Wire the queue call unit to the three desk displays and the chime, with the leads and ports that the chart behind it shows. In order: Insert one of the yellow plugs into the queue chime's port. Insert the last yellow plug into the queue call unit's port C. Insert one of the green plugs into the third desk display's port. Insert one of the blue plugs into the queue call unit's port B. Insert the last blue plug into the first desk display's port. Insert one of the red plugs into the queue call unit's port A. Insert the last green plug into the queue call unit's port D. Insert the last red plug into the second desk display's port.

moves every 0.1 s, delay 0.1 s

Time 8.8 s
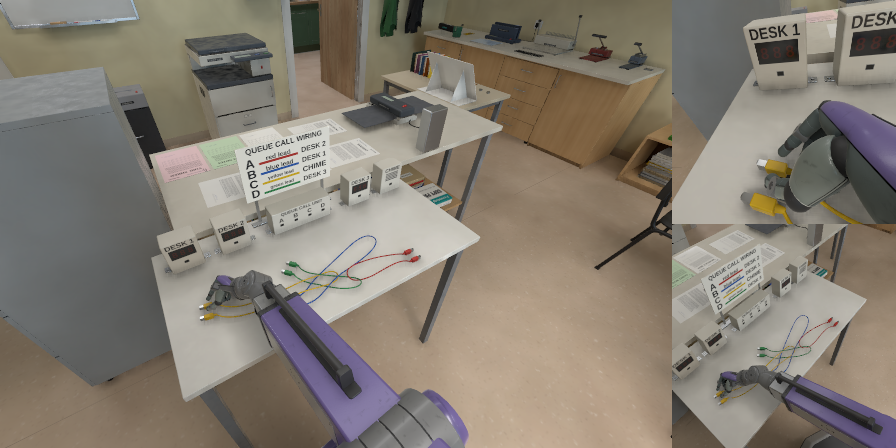C541 R405698389437572471465507594008t515528622i515567623m507536587r491531578l482532571e463655359

R500503501
R500503500
R501504500
R501504500
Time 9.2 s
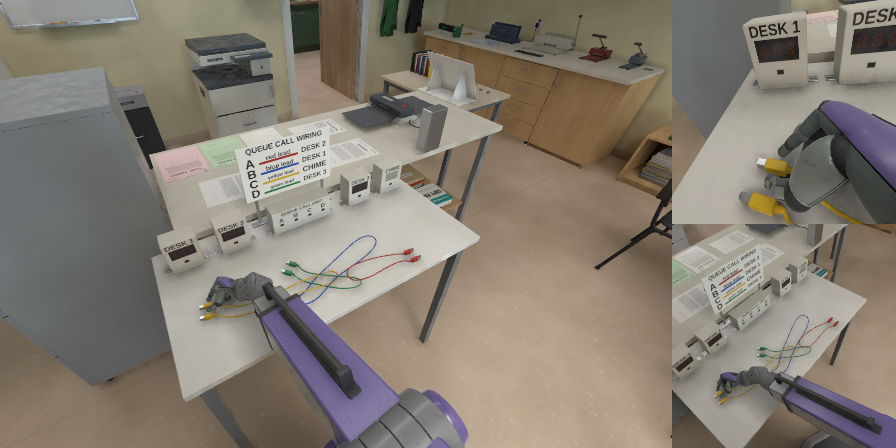C541 R405700389436572472465506594008t515528622i515567623m507536587r491531578l482532571e463657359

R501504500
R501503499
R501499500i499500500
hold
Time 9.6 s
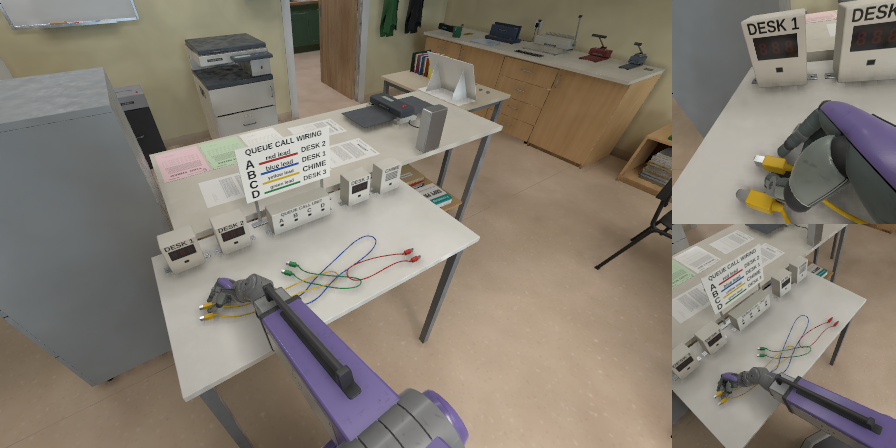C541 R405701389436572472465505594008t515528622i516567623m507536587r491531578l482532571e463657359

R500499500
hold
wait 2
R500499499500500499500t500503500
Rt500506500i501497500
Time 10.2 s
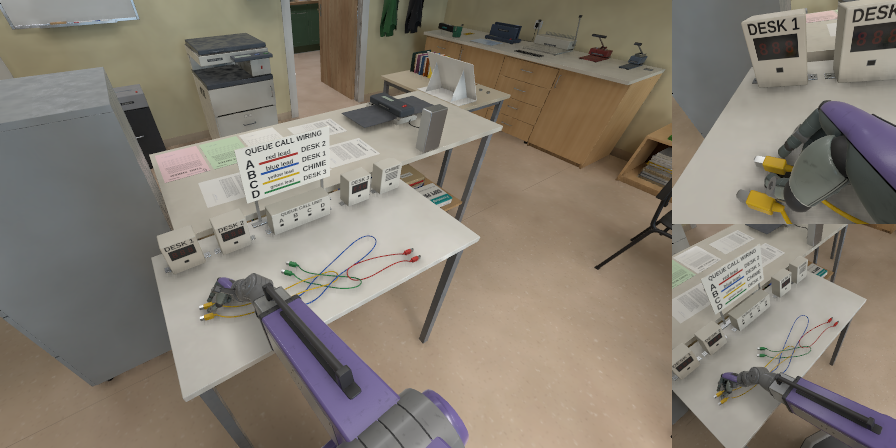C541 R405701389436572472465506594008t515529622i515567623m507536587r491531578l482532571e462657359

R501499499
Rt499505500i500497500
Rt500504500i500496500
R501500499t500504500i500495499
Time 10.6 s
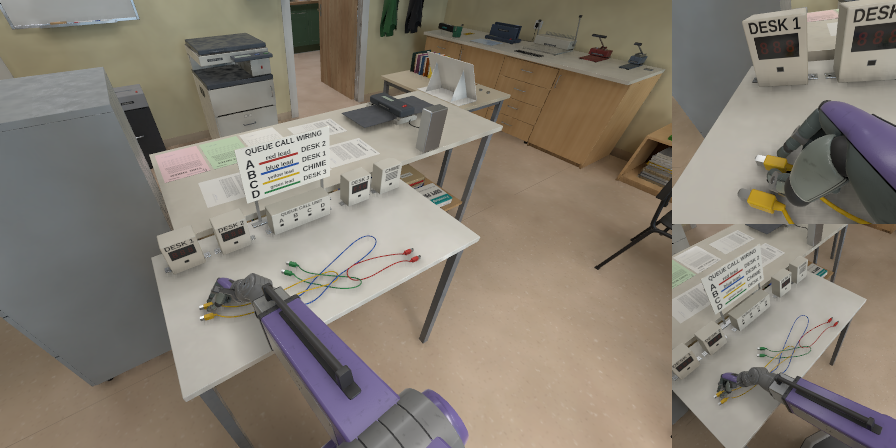C541 R405701389437572472465506594000t515535622i516563622m507536587r491531578l482532571e462657359

R501500498t500504500i501495499
R501500498t500503499i500497500
R501500498t501509496i502490498m500499497r500499497l501500498
Rt502516492i503483495m500498496r500499496l502499496
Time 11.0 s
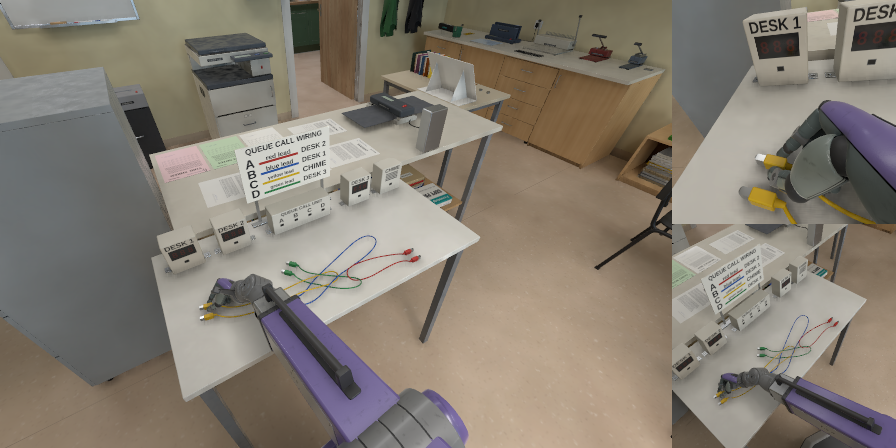C541 R405701388437572472465506594000t515537622i516561622m507536587r491531578l482532570e463657358

R501499499t502518492i503480494m500498496r500499496
Rt501512495i502487496m500498496r500499496l502499496
Rt500507497i501493498m500498496r500499496l502499496
Rm500498496r500499496l501499496
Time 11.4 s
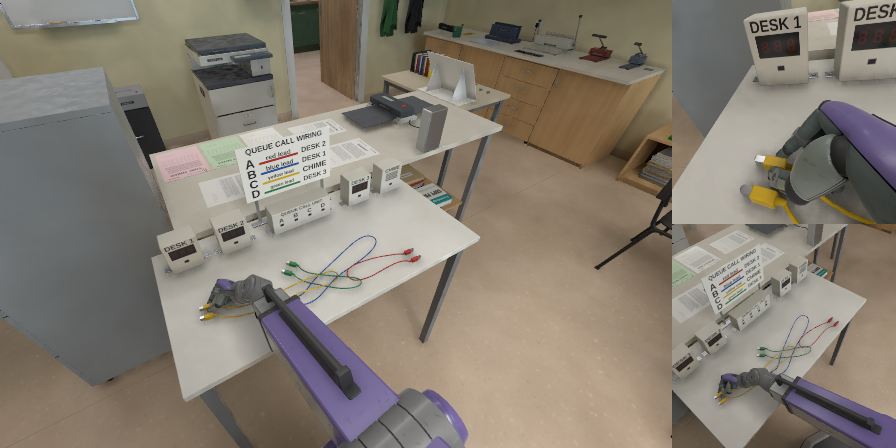C541 R405701388437572472465506594000t515536622i517559622m507533581r492530573l483530565e463657358

Rt501509497m500499496r500499496l501500496
Ri500494499m500499496r500499496l501500497
R502497500499500500500m500499496r500499496l501500497
R506487504496503501500m500499496r500499496
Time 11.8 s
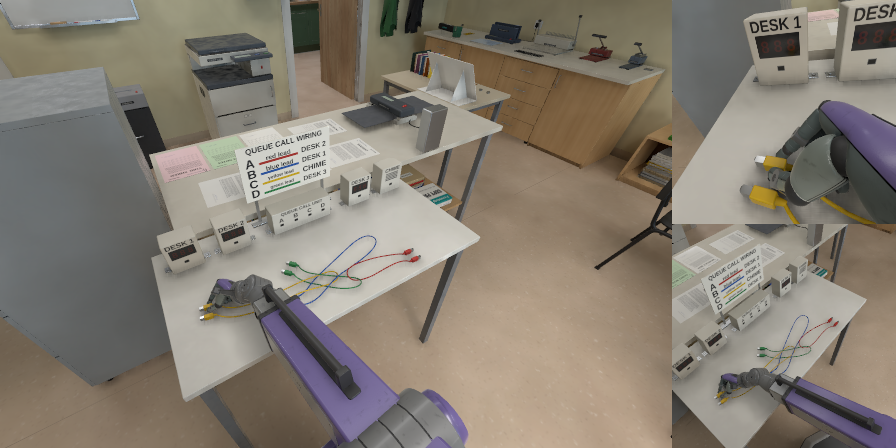C541 R405701388437572472465506594000t515536622i516560622m507532576r492529569l484530560e463657358

R510477508492506503500
R516475514488508504500m500500497r500500496l500501499
R521479519486510505500t501511496i501492498
R526485522485511505500t502513495i502490497m500501498l500501499
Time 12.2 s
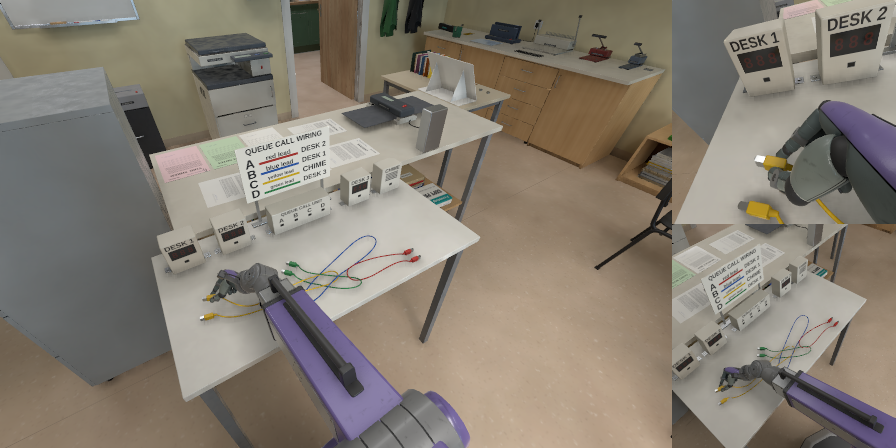C541 R411692393430564469475520595000t515536622i516560622m507532573r492528566l483530558e468649363

R527488523485511504500t501509497i501494499m500501498r500500497
R528491524485510504500m500501498
R528493525485510505500i501493498r500501498
R529495525485510505500t501507497i501492498
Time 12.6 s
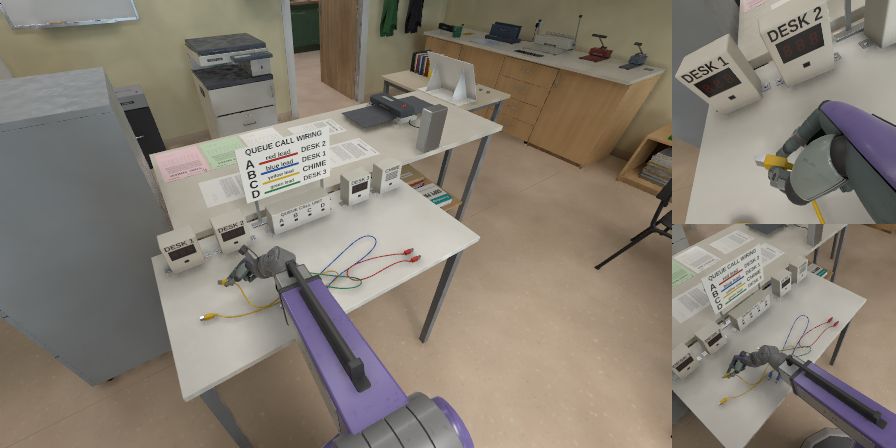C541 R420687402422553467487537592000t515537621i516561622m507533571r492528564l483531557e475647369

R529496525486510504500
R530497526485511504500
R530498526485511504500
R530498526485511504500
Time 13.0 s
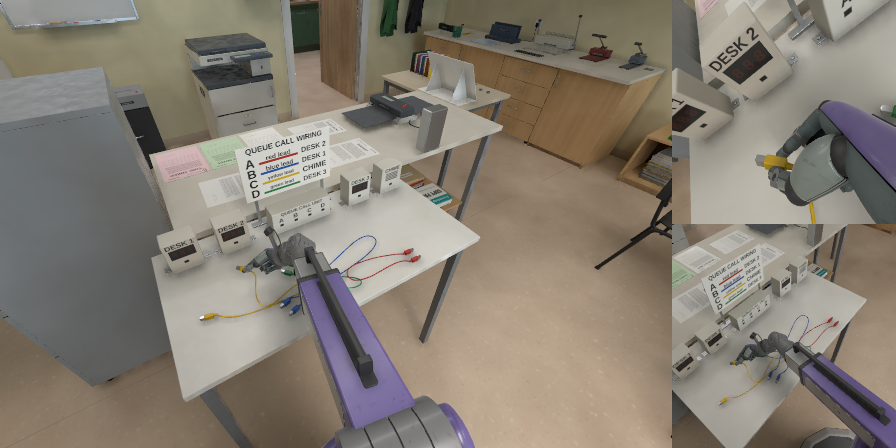C541 R434686414413539470498558581000t515537621i516561622m507533570r492529564l483531557e487646382

R528498524487510504500
R518499515492506503500
hold
hold
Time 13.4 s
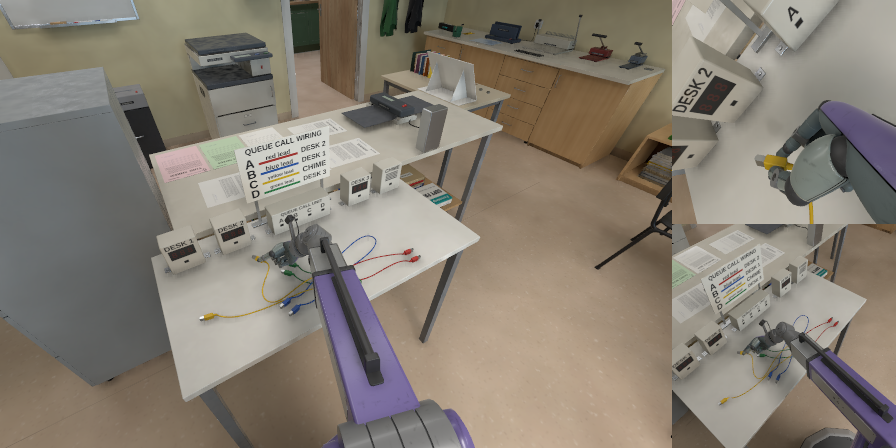C541 R441685421409532474503568573000t515537621i516561622m507533570r492529564l483531557e493647388

R500499499
hold
B500496500
B500488500
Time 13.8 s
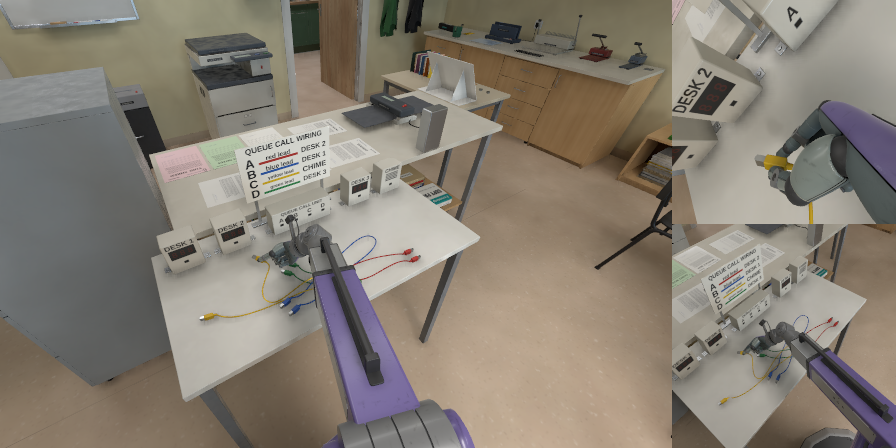C541 R441685421409532474503568573000t515537621i516561622m507533570r492529564l483531557e494647388

B499478500
B499469500
B499461500
B499454500
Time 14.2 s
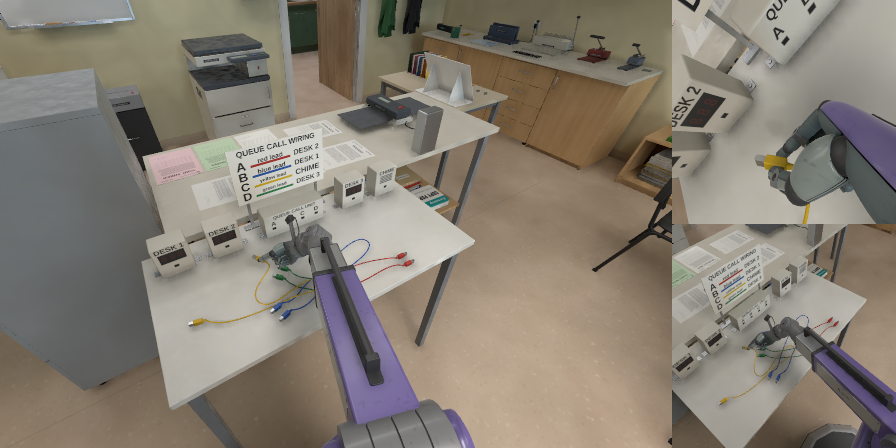C542 R445689421409532473503568573000t515537621i516561622m507533570r492529564l483531557e498651388

B499448500
B499442500
B499437500
B498432500
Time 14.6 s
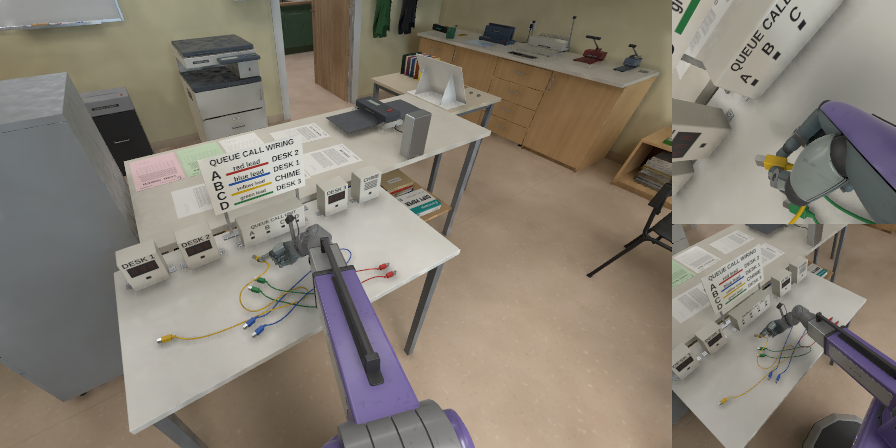C542 R446692420409532474503568573000t515537621i516561622m507533570r492529564l483531557e498653387

B498431500
B498429500
B498428500
B498430500
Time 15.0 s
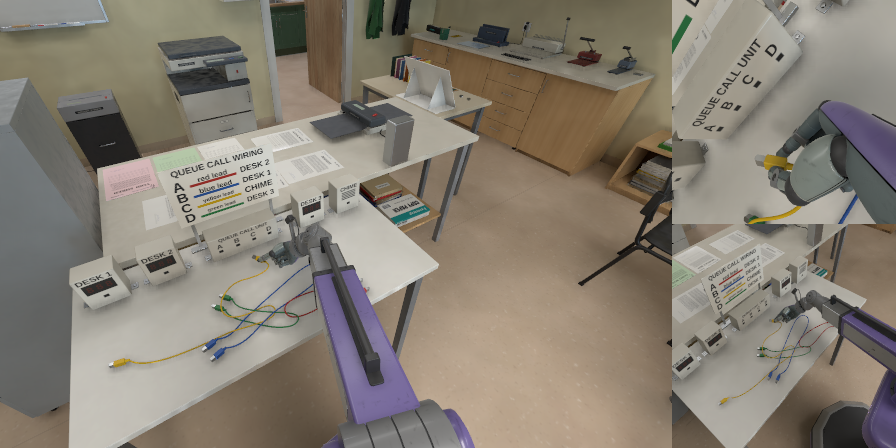C541 R446687424409532473502568573000t515537621i516561622m507533570r492529564l483531557e499649391

B499431500
B499436500
Rt502507498 B499439500
B498444500
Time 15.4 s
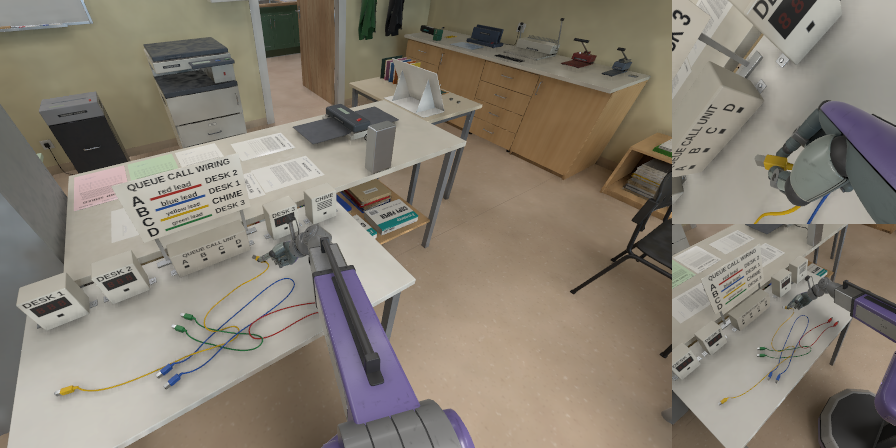C542 R448690419409532473502568573000t515537621i516561622m507533570r492529564l483531557e500651386

B499451500
B499457500
B499466500
B499475500
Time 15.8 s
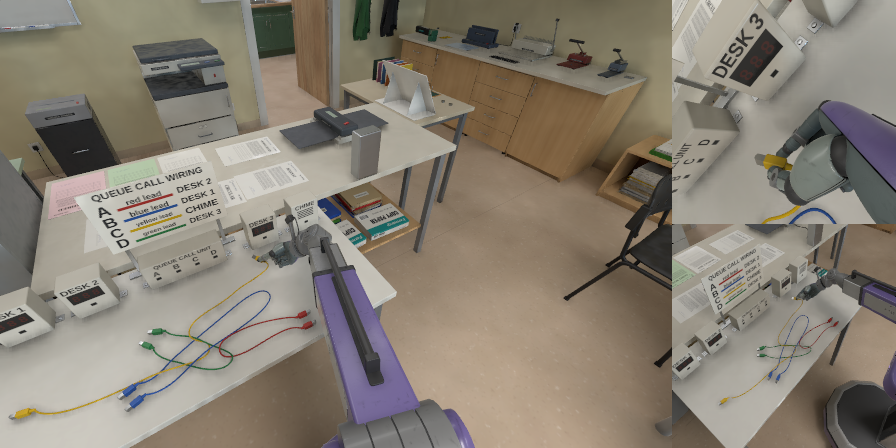C541 R440687420409532474503568573000t516537621i516561622m507533570r492529564l483531557e492649387

B500484500
B500492500
hold
hold
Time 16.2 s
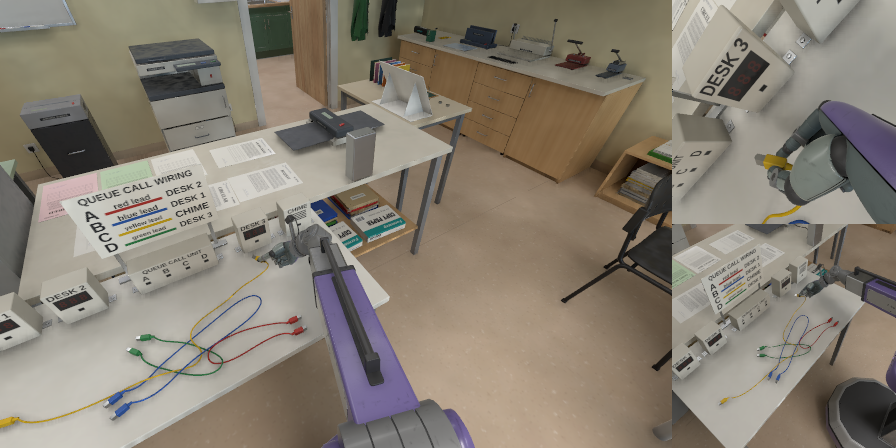C541 R440682424409532474503568573000t516537621i516561622m507533570r492529564l483531557e492644390

hold
hold
R513500511494504502500
R526500521487509504500t500507498i501492498
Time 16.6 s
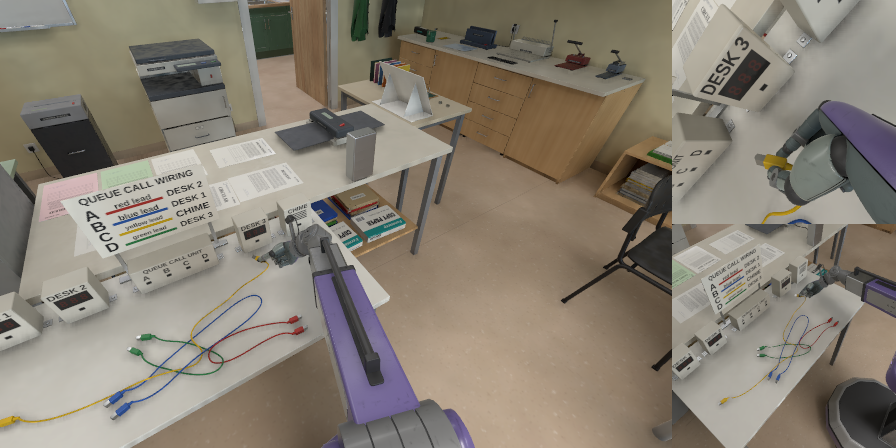C541 R440687420409532474503569573000t516537621i516561622m507533570r492529564l483531557e492649387

R531500526485511505500
R530501526485511505500
R529501525485510504500
R528501525485510504500
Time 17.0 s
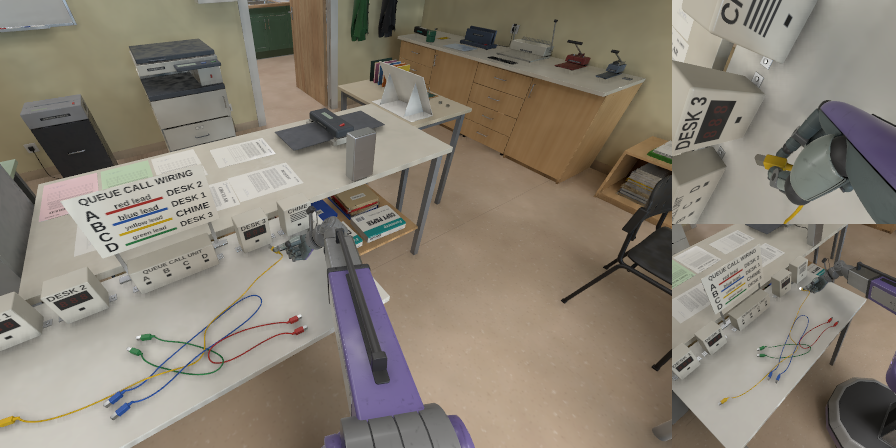C541 R454683437403519485509585553000t515537622i516560622m507533570r492529564l483531557e504645402

R527502524485511504500
R525502523485511505500t501508497i502491498
R524503522485510505500t501510496i502489497
R522503522486510504500t501512495i502487496
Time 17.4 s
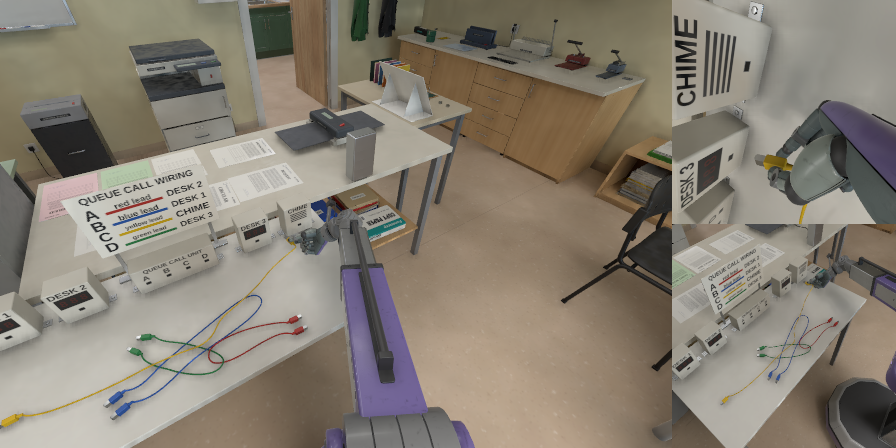C541 R465683447401510497509595531000t515537622i517560622m507533570r492529564l483531557e513647412

R520504521486510504500t501510497i501489497m500500499
R519505520485511504500t501508497i501492498
R516506519485511504500t501510496i501490497
R512507518486510504500t502512496i502487497
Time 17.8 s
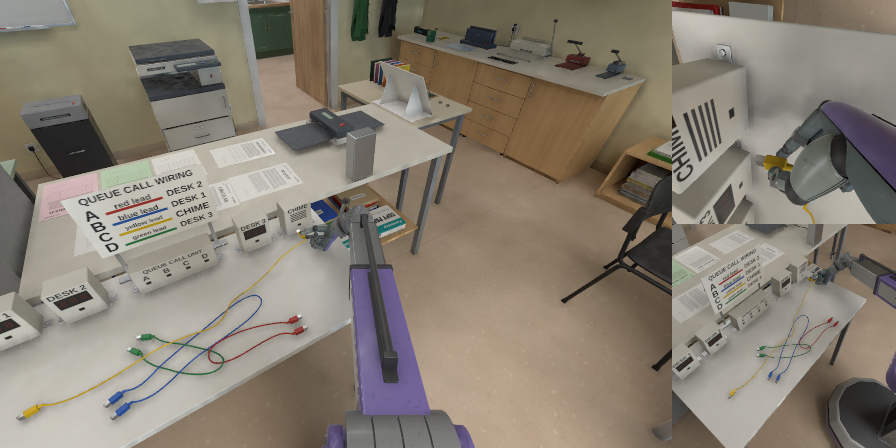C541 R472685456401505509506599512000t515537622i516560622m507533570r492529564l483531557e519649419

R508509516486510505500t502514495i502485496
R504510513486510504500t502512496i502487497
R501506508491506502500t502515494i502487496
R500502503t502510496i501494498
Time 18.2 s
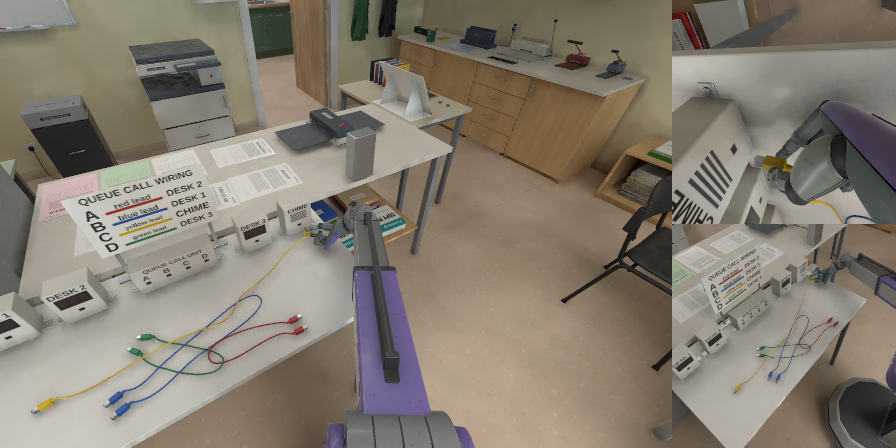C541 R475689463403502522500600490000t515536622i516559622m507533570r492529564l483531557e522654426

Rt502508497i501494499
hold
Rt501506498i501492498
hold
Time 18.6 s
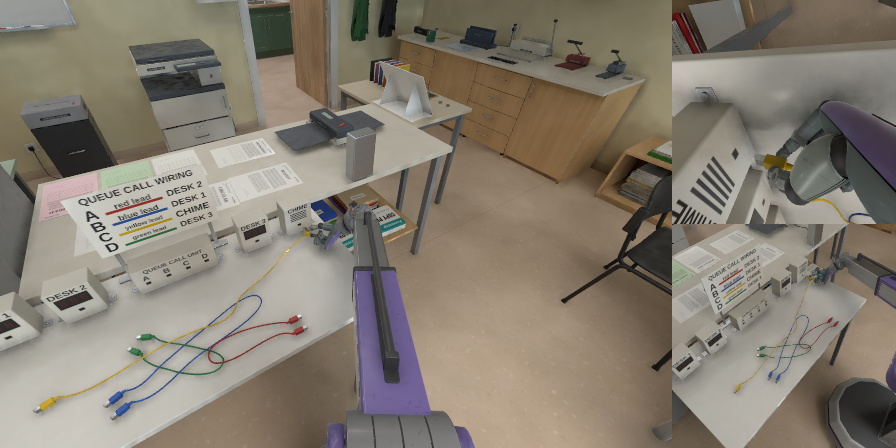C541 R475689463403502522500599490000t516537622i516560622m507533570r492529564l483531557e522654426

R500499499
R500499498
hold
R500499499
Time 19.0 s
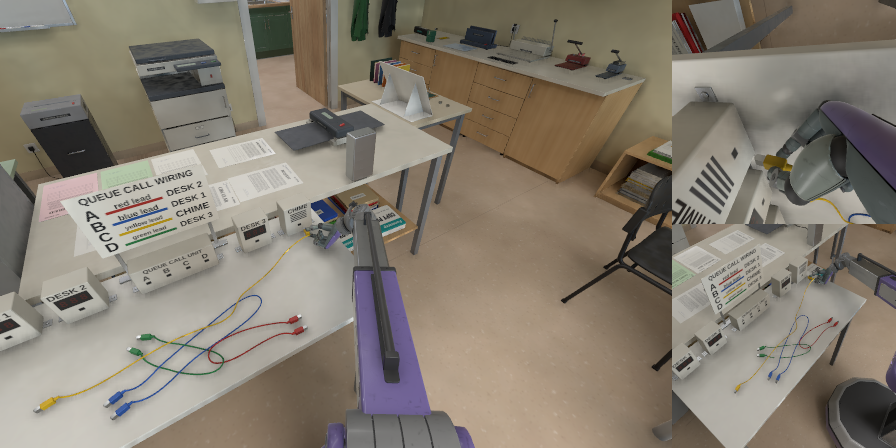C541 R475689463403502522500600490000t516536622i516560622m507533570r492529564l483531557e522654426

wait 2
R497500505501499501500
R493502510502498501500
R492503512502498501500
R493503512502498501500
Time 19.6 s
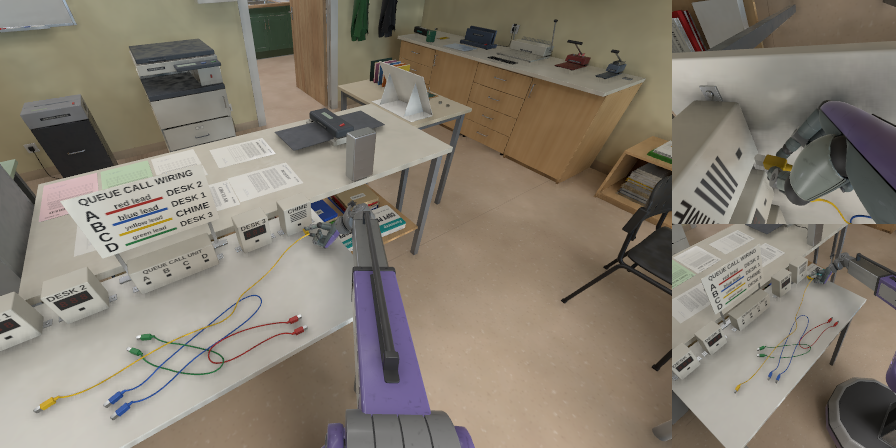C541 R473690466402501521499600492000t516536622i516560622m507533570r492529564l483531557e521655430

R495501509
R496500506
R497499503
R498499503
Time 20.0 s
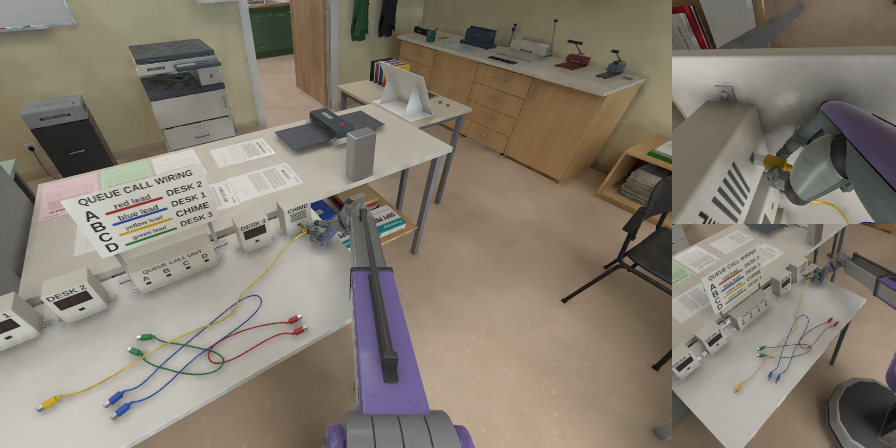C541 R471691469402500519499600493000t516536622i516560622m507533570r492529564l483531557e520656433

R498499503
R498499503
hold
Rt501508497i501491498
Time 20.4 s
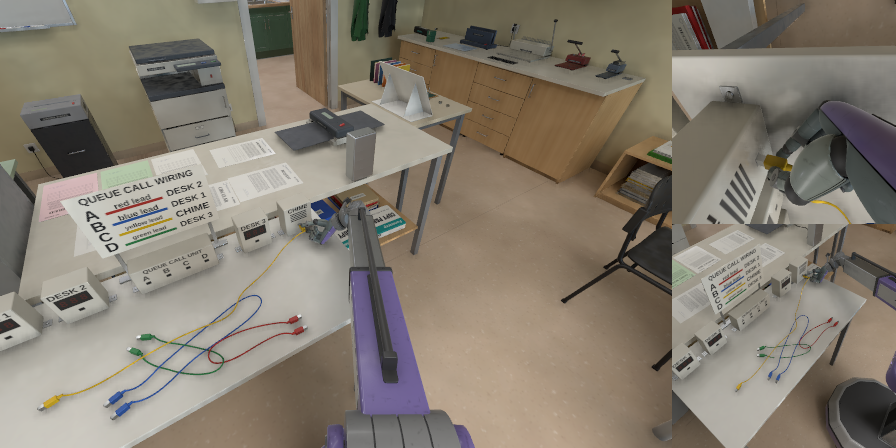C541 R470691470402500519499600493000t515536622i516560622m507533570r492529564l483531557e519656435

Rt501510496i502489497
Rt501512496i502487497
Rt502514495i503485496
R499499500t503519492i504480493m500500501
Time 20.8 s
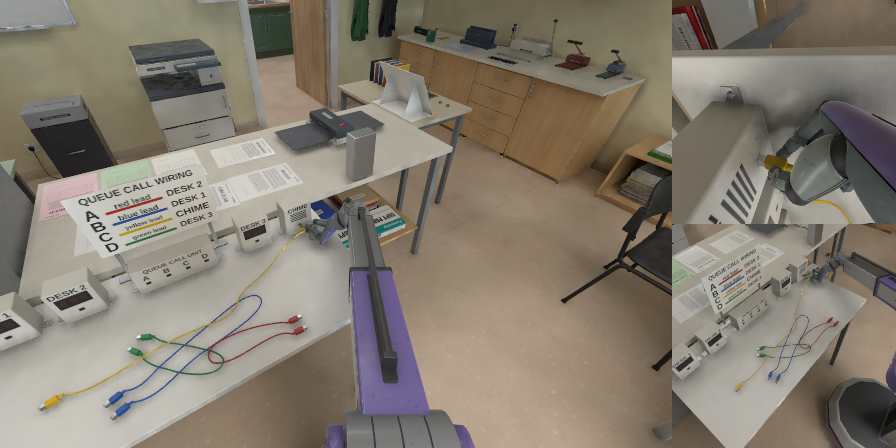C541 R470691471402500519499600493000t515537622i516559622m507533570r492529564l483531557e519656435

R498498502498500501500t504530485i505470487l501500501
R497498505495500501500t504531483i504467484
R496498507494500501500t505531483i504464482
R495498506494500501500m500500499
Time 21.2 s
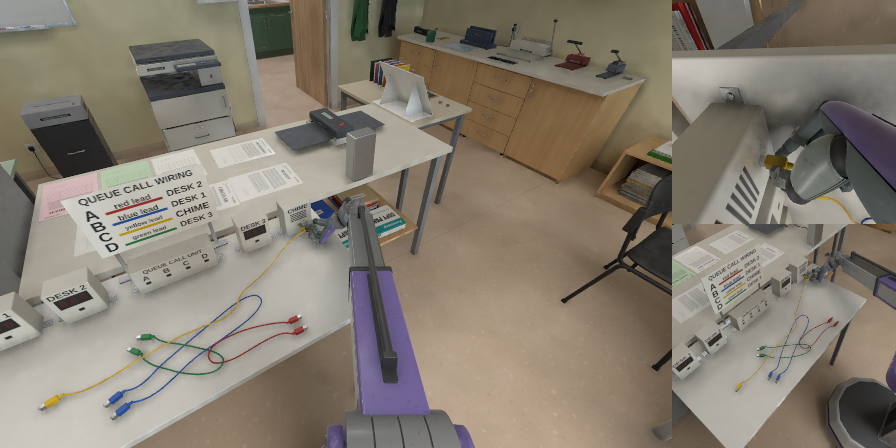C541 R469691472402501519498599487000t513539621i516560622m507533571r492529564l483531557e518656438

R494498506494500502500t508531483i507465483
R493498507494500502500
R493498508494500501500
R493498508495500501500
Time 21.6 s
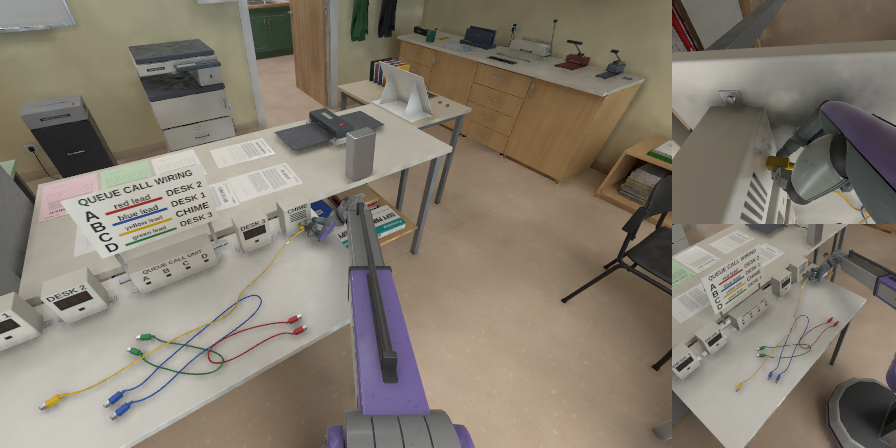C541 R468691474402501519496597478000t511539621i516560622m507533570r492529564l483531557e518657442

R493497506497500501500
Rt509531482
hold
R494498505
